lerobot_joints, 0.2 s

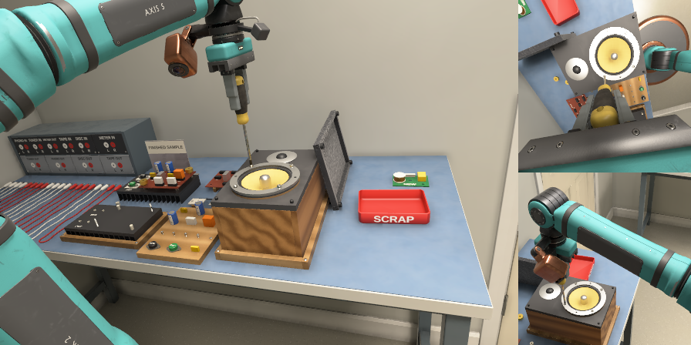R joints 15 -18 99 0 99 -99, 443 -106 308, 0 0 -100, -99 11 0, 32. Camera -232 -413 476, 84 36 -42, 33 -93 -15
{"j1.pos": 15.3, "j2.pos": -17.7, "j3.pos": 98.5, "j4.pos": -0.3, "j5.pos": 99.2, "j6.pos": -99.2, "grip.pos": 29}

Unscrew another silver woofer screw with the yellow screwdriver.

{"j1.pos": 15.0, "j2.pos": -17.6, "j3.pos": 98.5, "j4.pos": -0.7, "j5.pos": 99.3, "j6.pos": -134.0, "grip.pos": 21}
